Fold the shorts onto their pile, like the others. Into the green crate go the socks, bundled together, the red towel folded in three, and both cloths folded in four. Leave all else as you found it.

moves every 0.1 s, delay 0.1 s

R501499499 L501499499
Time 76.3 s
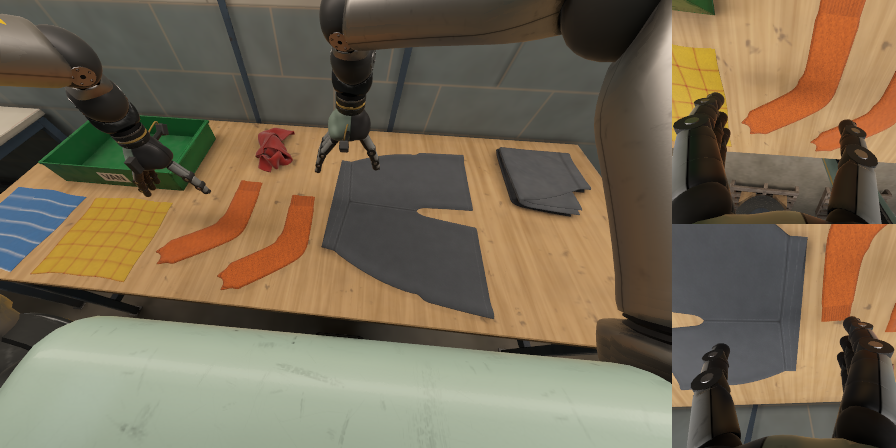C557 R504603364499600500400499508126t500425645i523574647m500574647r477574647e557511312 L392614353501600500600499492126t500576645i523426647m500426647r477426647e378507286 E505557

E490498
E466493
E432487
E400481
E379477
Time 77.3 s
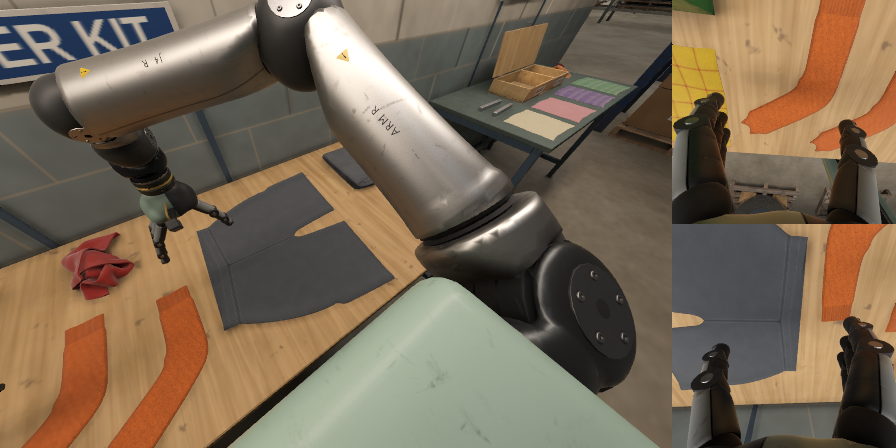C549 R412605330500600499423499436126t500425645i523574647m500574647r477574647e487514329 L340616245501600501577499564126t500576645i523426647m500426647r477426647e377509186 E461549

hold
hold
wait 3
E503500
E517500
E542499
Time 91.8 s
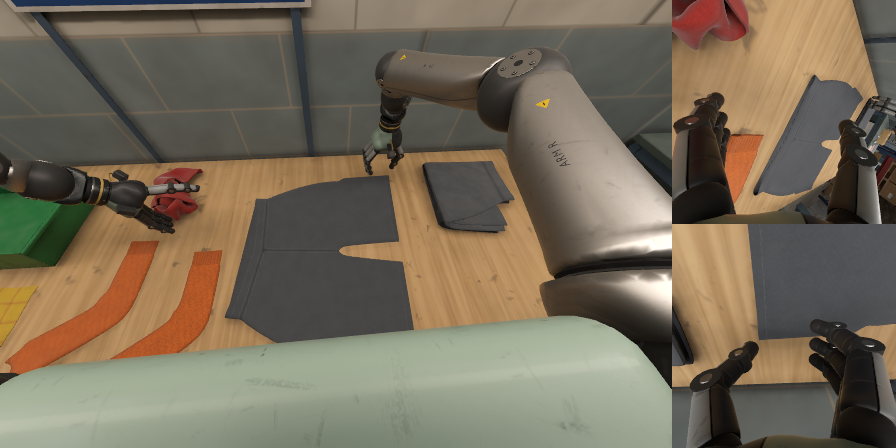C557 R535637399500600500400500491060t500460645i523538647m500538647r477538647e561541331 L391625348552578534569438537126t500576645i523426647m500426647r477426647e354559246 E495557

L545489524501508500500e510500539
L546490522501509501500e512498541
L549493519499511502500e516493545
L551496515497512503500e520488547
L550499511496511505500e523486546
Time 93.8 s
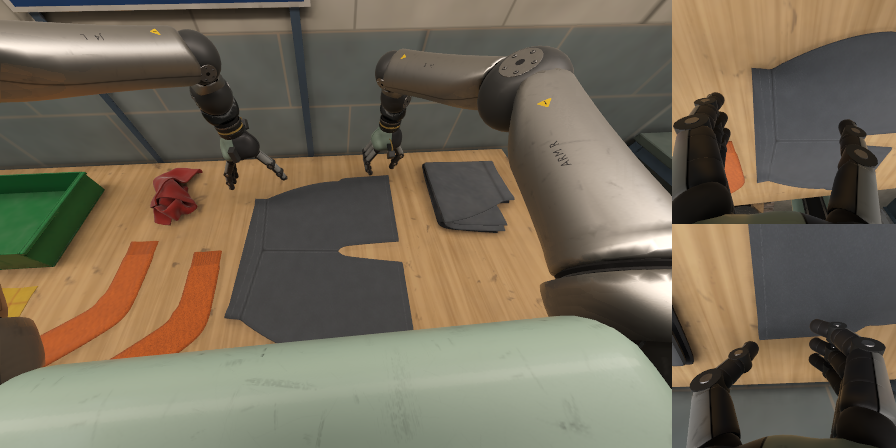C557 R535637399500600500400500491060t500460645i523538647m500538647r477538647e560541331 L441619368510600498600490501126t500576645i523426647m500426647r477426647e399523305 E495557

L495492503501500506500e515492504
L496494502501500505500e512494503
L497495501501500504500
L499496500
hold
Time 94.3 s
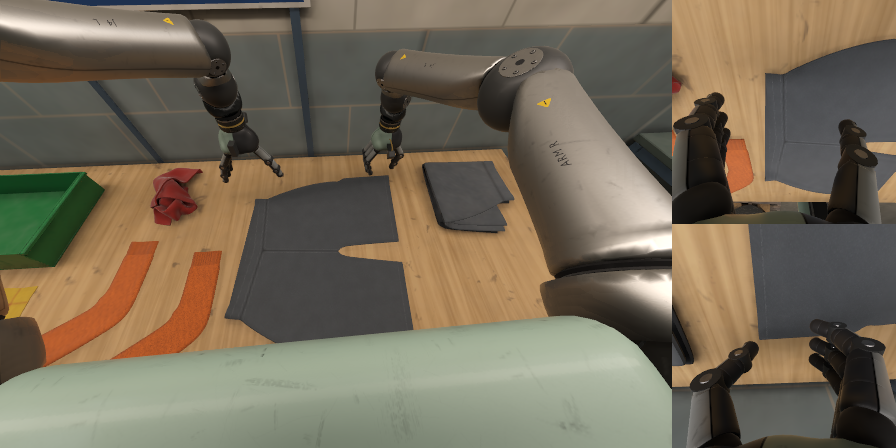C557 R535637399500600500400500491060t500460645i523538647m500538647r477538647e560541331 L439616370501600500600499500126t500576645i523426647m500426647r477426647e405518306 E495557

L500499499
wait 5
L500499498
hold
L501498498
hold
hold
Lt500499500i500501500m500501500r500501500
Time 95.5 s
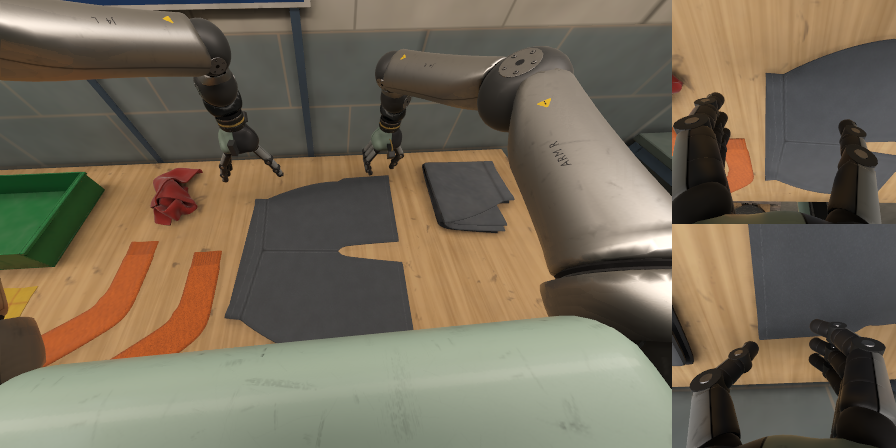C557 R535637399500600500400500491060t500460645i523538647m500538647r477538647e560541331 L439616370500600500600500500126t500574645i523427647m500427647r477427647e405518306 E495557

Lt500495502i500503501m500503501r500503501
Lt500498500i500502500m500502500r500502500
R500499499 L500500499t500497501i500501500m500501500r500501500
Lt500487504i500507502m500507502r500507502
Lt500500499i500501500m500501500r500501500
L500499499t500495501i500503501m500503501r500503501
Lt500506498i500497499m500497499r500497499
Lt500502498i500501499m500501499r500501499
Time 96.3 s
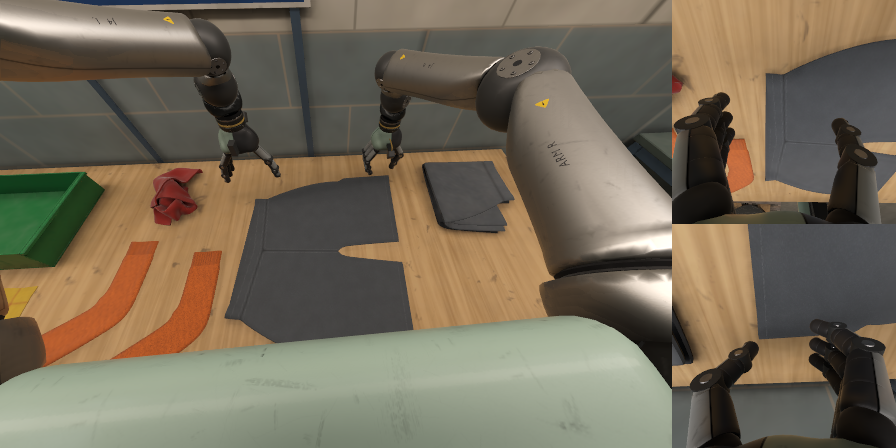C557 R535637399500600500400500491060t500460645i523538647m500538647r477538647e560541331 L439616370500600500600500500121t500569647i523431648m500431648r477431648e405518306 E495557

L500500499t500497500i500501500m500501500r500501500
R501499499 L501500500t500502499i500498499m500498499r500498499
L501501500t500500499i500501499m500501499r500501499
R500500499 Lt500497498i500503499m500503499r500503499
L500501499t500496499i500504500m500504500r500504500
L500501500501500501500t500497500i500505500m500505500r500505500
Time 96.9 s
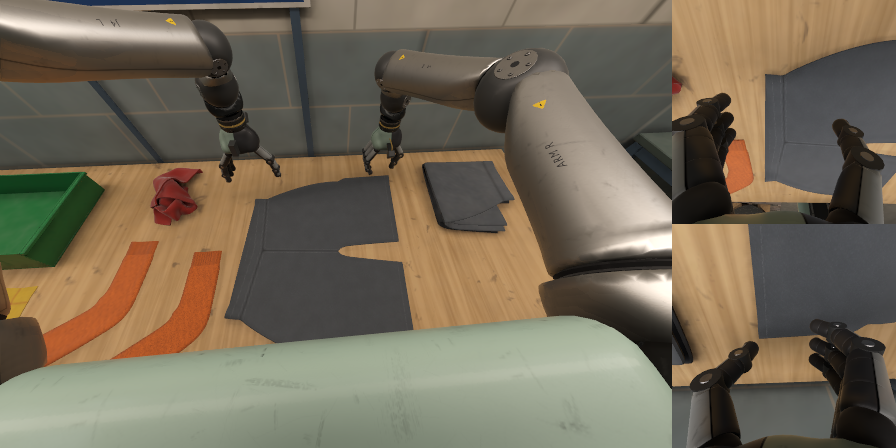C557 R535637399500600500400500491060t500460645i523538647m500538647r477538647e559541331 L439616371500600500600500500116t500567645i523434647m500434647r477434647e406519307 E495557

R500500499 L500502500t500497500i500505500m500505500r500505500
L501502499500500500500i500505500m500505500r500505500
L500503499t500497500i500505500m500505500r500505500
R500500499 L500503499t500496500i500505500m500505500r500505500
L500504499t500497500i500505500m500505500r500505500
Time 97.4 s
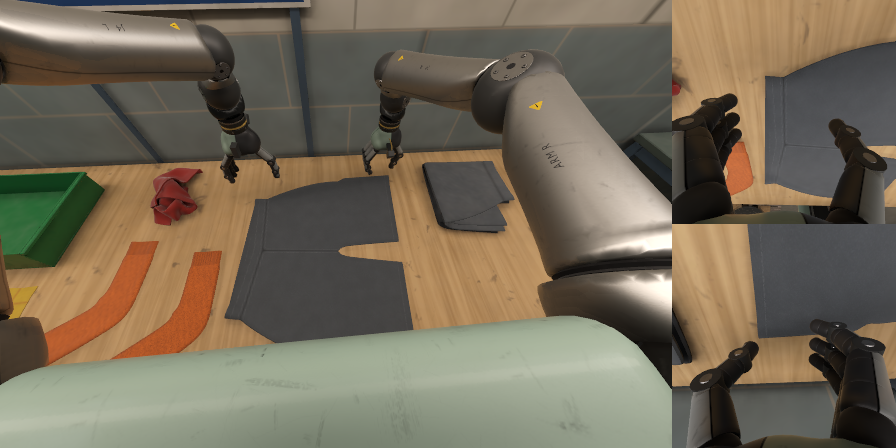C557 R535637400500600500400500491060t500460645i523538647m500538647r477538647e559542331 L439618371500600500600500500104t500563645i523441647m500441647r477441647e406519307 E495557

R500501498 L500504500t500495500i500505500m500505500r500505500
L500504500t500495500i500505500m500505500r500505500
R500501499 L501505500t500495500i500505500m500505500r500505500
L501506499t500493500i500505500m500505500r500505500
R500501499 L500507499t500495500i500505500m500505500r500505500
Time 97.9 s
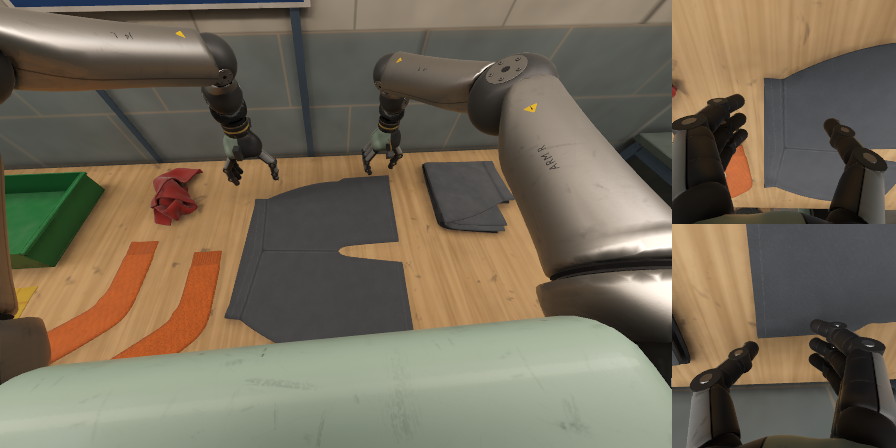C557 R534638400500600500400500491060t500460645i523538647m500538647r477538647e558543331 L439621372500600500600500500090t500557645i523448646m500448646r477448646e407521308 E495557

R501502499 L500509499i500505500m500505500r500505500
R501502498 L500510500t500496500i500505500m500505500r500505500
R500503499 L500511500i500504500m500504500r500504500
R500504499 L501514499t500494500i500505500m500505500r500505500
R500505498 L501518499t500496500i500504500m500504500r500504500e502517506
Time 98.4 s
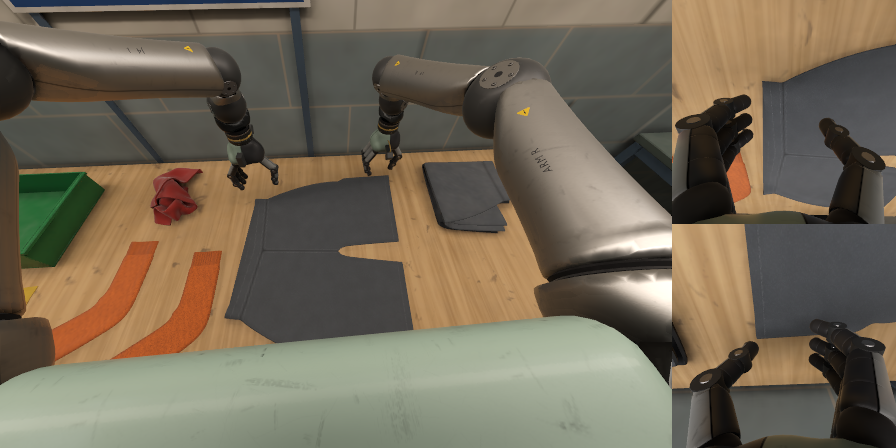C557 R534640401500600500400500491060t500460645i523538647m500538647r477538647e556544331 L439627372500600500600500500078t500551645i523455646m500455646r477455646e407524309 E495557

R500507498 L500522500t500494500i500505500m500505500r500505500e501523507
R500509498 L499527499t500496500
R500511499 L500531499t500496500
R501514498 L500532499t500496500
R501515497 L501529499t500496500e505524506
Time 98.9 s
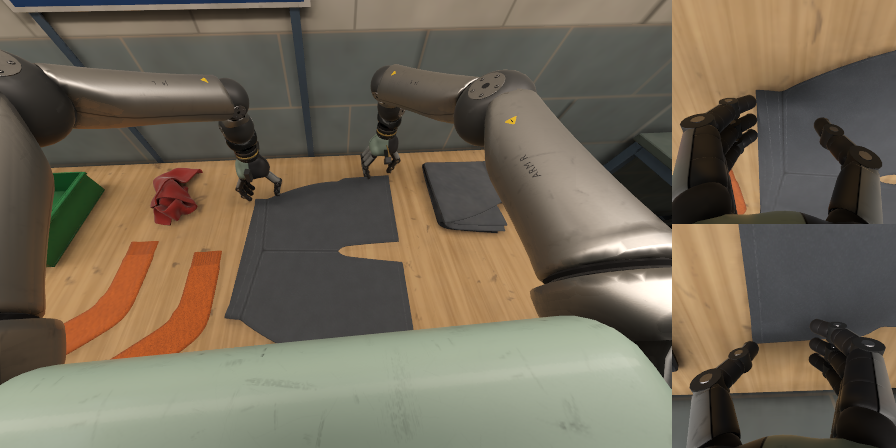C557 R534645401500600500400500491060t500460645i523538647m500538647r477538647e555547331 L439642372500600500600500501067t500545645i523460646m500460646r477460646e407534312 E495557

R501512498e490517500 L501520499501501501500t500494500i500504500m500504500r500504500e503521504
R500508498 L501511499t500500499i500501500m500501500r500501500e503516503
L500504498t500499500i500499500m500499500r500499500e503509502
Le502503501
Li500499500m500499500r500499500
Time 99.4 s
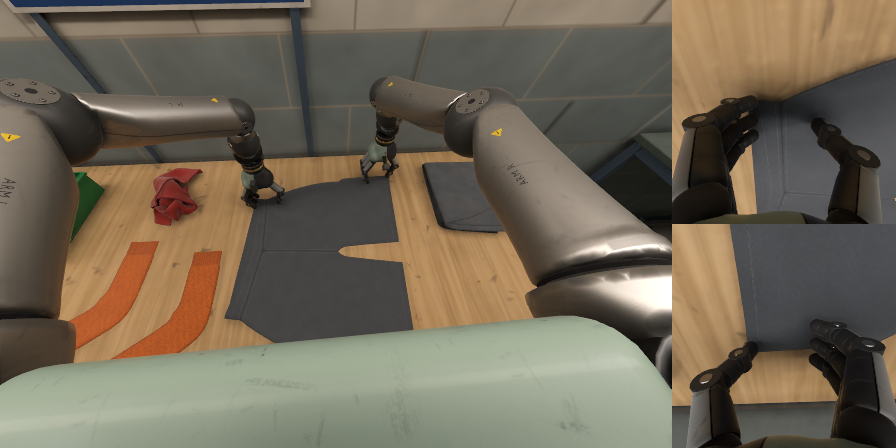C557 R534651401500600500400500491060t500460645i523538647m500538647r477538647e553553331 L439650372499600500600501500062t500541645i523462646m500462646r477462646e407543313 E495557

hold
hold
hold
R500499496
L500499499
hold
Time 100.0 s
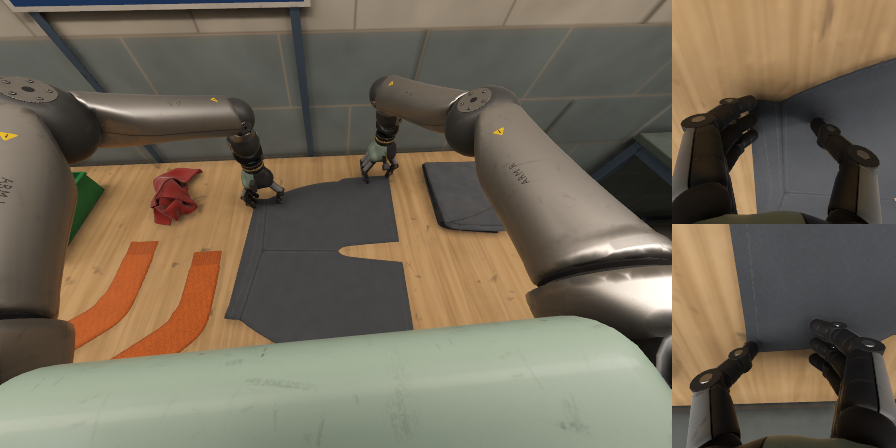C557 R534650401500600500400500491060t500460645i523538647m500538647r477538647e553552331 L439650372499600500600501500062t500541645i523461646m500461646r477461646e407542313 E495557

hold
R501501497 L500501499
R501502497 L500502499
R501503497 L500503499
R500502498 L500502499
hold
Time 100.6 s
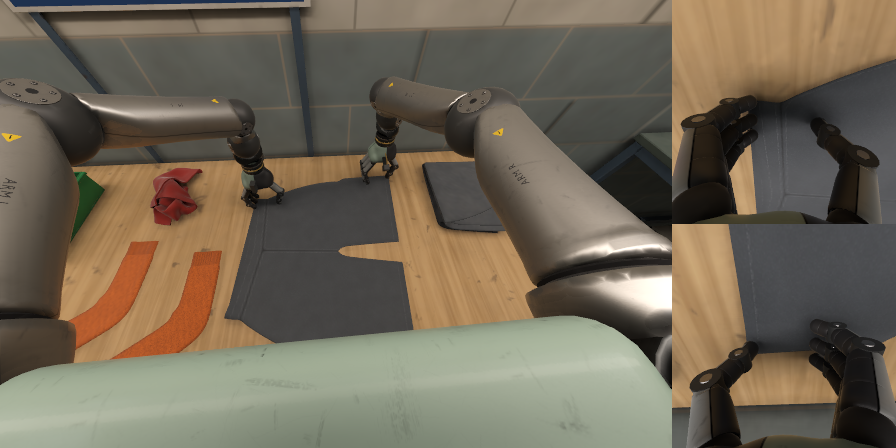C557 R534651401500600500400500491060t500460645i523538647m500538647r477538647e553553331 L439651372499600500600501500062t500541645i523461646m500461646r477461646e407543314 E495557

R500499497
hold
hold
R501500498 L500501499
R501502498 L500502499
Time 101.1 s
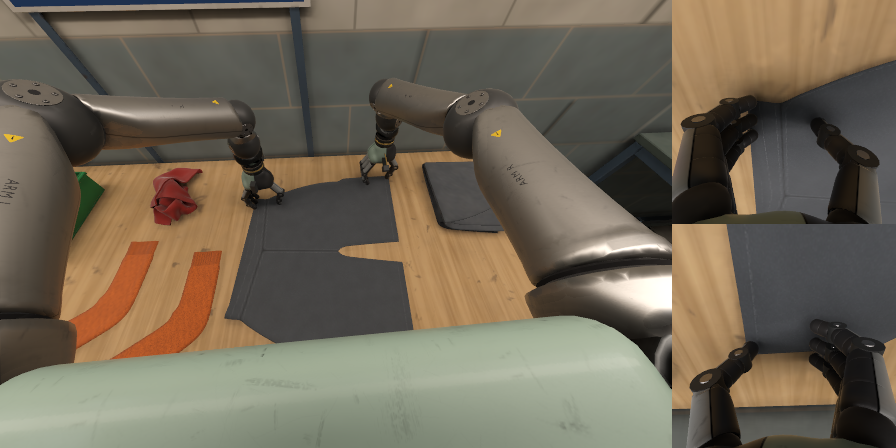C557 R534652401500600500400500491060t500460645i523538647m500538647r477538647e553553331 L439651372499600501600501500062t500541645i523461646m500461646r477461646e407543314 E495557

hold
L500501498
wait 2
R500500497
R500502497
hold
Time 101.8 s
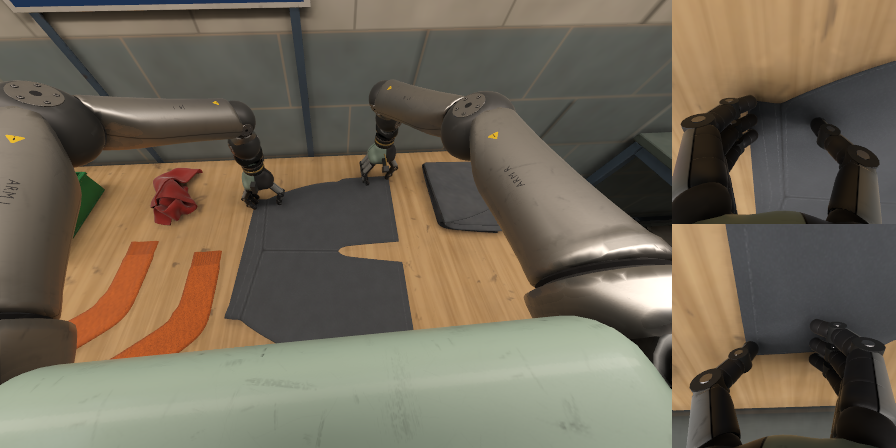C557 R534653401500600500400500491060t500460645i523538647m500538647r477538647e552554331 L439652372499600501600501500062t500541645i523461646m500461646r477461646e407544314 E495557

hold
hold
R500501497t500502500i500498500m500498500r500498500 L502501499t500498499i500502500m500501500r500501500
R498501497t500506499i500497500m500497500r500497500 L503501499t500495499i500503500m500503500r500503500
R498501497t500518496i500491499m500491499r500491499 L503502498t500482497i500509499m500509499r500509499
R498501497t500530491i500485497m500485497r500484497 L503502498t500471493i500516498m500516498r500516498
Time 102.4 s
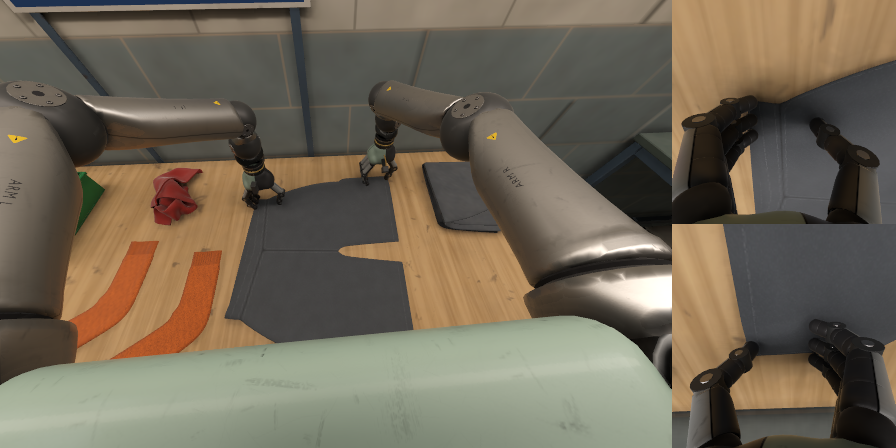C557 R534653401500600500400500491057t500462645i523536646m500536646r477536647e552555331 L439652373499600501600501500060t500539645i523462646m500461646r477461646e408544314 E495557

R498501497t500532488i500481496m500481496r500481496 L504501498t500467489i500518496m500519496r500520496
R499500497t500523492i500483497m500484497r500484497 L503501499t500473489i500517496m500518496r500519496
R499499497t500510498i500490499m500490499 L503500499t500485495i500512498m500513498r500513498
R498499497t500501503r500496501 L503500498t500495500i500506500m500507500r500506500
R497499497t500493505i500501502m500500501r500502502 L502499498t500504505i500499502m500500502r500499502
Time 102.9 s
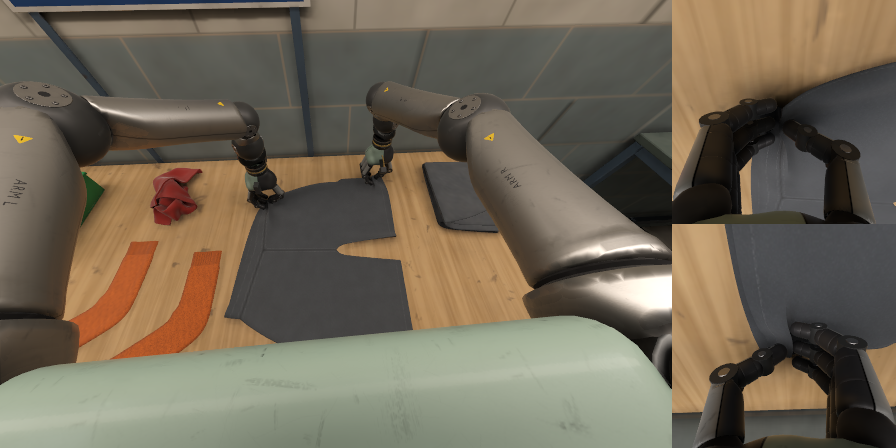C557 R532653401500600500400500491004t500495635i523515643m500516643r477515643e551555331 L441652372499600500600501500004t500506635i523485642m500484642r477485642e409544314 E495557

R497499497t500487507i500505503m500504503r500505503 L502499499t500513507i500494503m500495503r500495503
R498499497t500482507i500509503m500508503r500509503 L503500499t500519507i500490503m500491503r500491503
R498500497t500488505i500506502m500505502r500505502 L503500499t500515506i500495503m500494503r500494503
R497500497i500505502m500504502 L503501499t500509503i500497501m500494502r500495502
R497501497t500499501i500501501m500501501r500498500 L503501499t500501501i500501500m500498501r500498501
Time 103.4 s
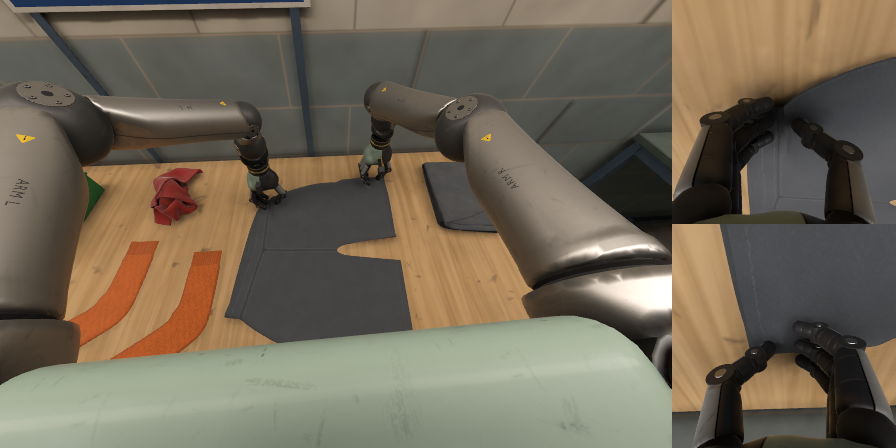C557 R531653401500600500400500491022t500480644i523519646m500520646r477521647e550555331 L443652373499600501600501500022t500520643i523479646m500481646r477481646e410544315 E495557

R498501497t500503499m500499500 L503501499t500497499i500502499m500501500r500501500
R497501497t500511496i500496499m500496499r500494498 L503502499t500487496i500507498m500507498r500507498
R497501497t500521491i500490497m500490497r500489496 L504502499t500477490i500513496m500513496r500513496
R498501497t500528485i500486495m500485495r500484494 L505501499t500473486i500516495m500516495r500516495
R499500497t500523488i500487496m500487496r500487496 L504500499t500479489i500513496m500513496r500514496
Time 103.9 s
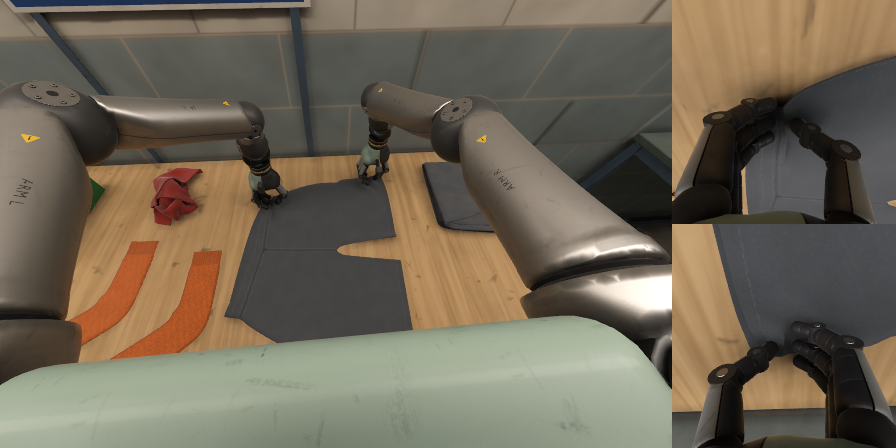C557 R529653401500600500400500491009t500488641i523515645m500515645r477515645e548556331 L444652373499600500600501500008t500511641i523485645m500485644r477485644e411544315 E495557

R498499497t500515492i500491497m500489496r500491497 L504500498t500485493i500509497m500513496r500510497
Rt500511495i500496500m500488497r500497500 Lt500489495i500505499m500514496r500506499
Rt500507498i500500501m500489497r500501502 Lt500492497i500501501m500513497r500504500
Rt500502500i500503502m500491498r500504503 L501501499t500496499i500498502m500512497r500501501
Rt500511495i500498500m500486496r500498500 Lt500487494i500503500m500517495r500506498
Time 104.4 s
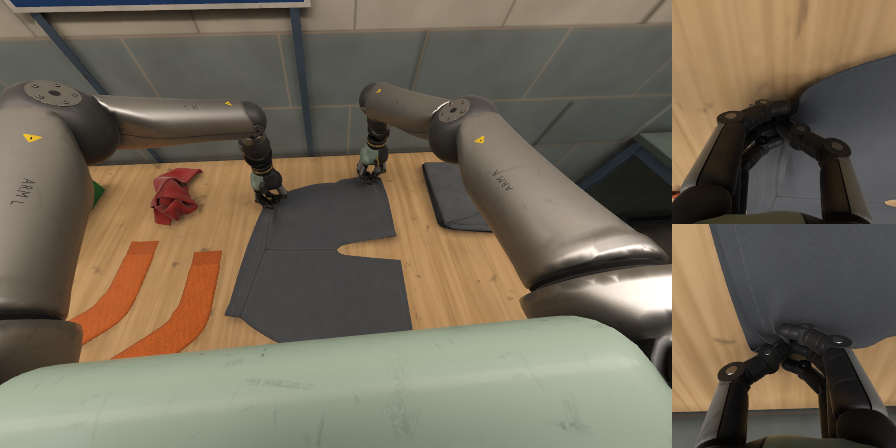C557 R528653401500600500400500491000t500498639i523504642m500514646r477503642e548556331 L445652373499600501600501500000t500502638i523498642m500485646r477495643e411544316 E495557

Rt500516491i500494498m500483494r500493498 Lt500485491i500505498m500519493r500508497
Rt500517490i500493497m500482493r500492497 Lt500484490i500506498r500508496
Rt500517489i500494497m500481493 Lt500484490m500520493r500508497
Rt500517489i500495498m500480493r500497499 Li500503499
Rt500517489 Lt500483490m500521493
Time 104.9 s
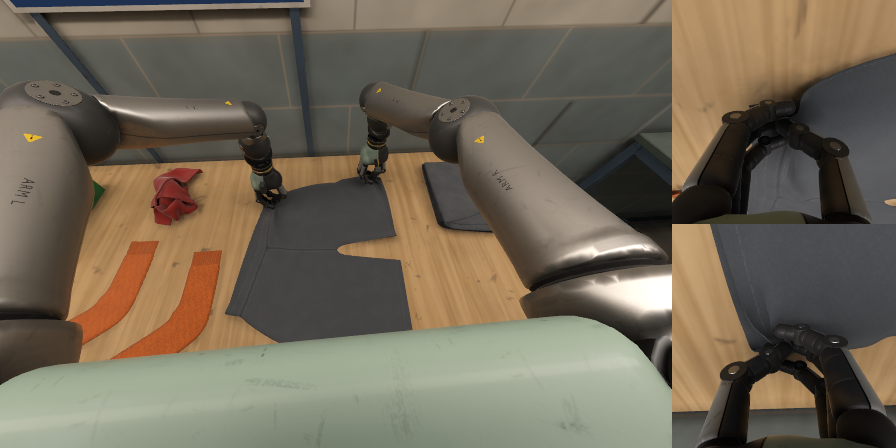C557 R528653401500600500400500491000t500500639i523499640m500515646r477496640e547556331 L445652373499600501600501500000t500501639i523503640m500485647r477499642e411544316 E495557

Lm500522492
Rt500517489r500499500 Lt500483489i500501500r500506497
Rm500479492 Li500502500
Rt500518488i500497499m500478492 Lt500483489
hold
Lm500523492r500505498
R500500497r500499500 L500502499t500482489
R500496496 L500499499r500505498
R501491496i500497499 L500496498t500482488m500524491r500505498
R501482494m500476491 L500491497t500482488i500501499r500505497
